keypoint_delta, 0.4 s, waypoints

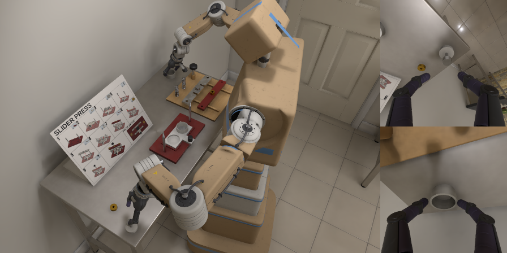R -109 1176 1421, -28 91 31, -74 1 -67, 59, tips 0 -40 146, 0 36 147. L -222 1103 522, -41 91 -9, 21 0 -98, 56, tips 0 37 146, 0 -36 147. Base. Camera 1200, 0 76 65, 100 0 0

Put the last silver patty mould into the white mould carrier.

R499509501483499486514498514t500509499i500484497 L500500500499500504501500496t500501500i500500500 B500500500
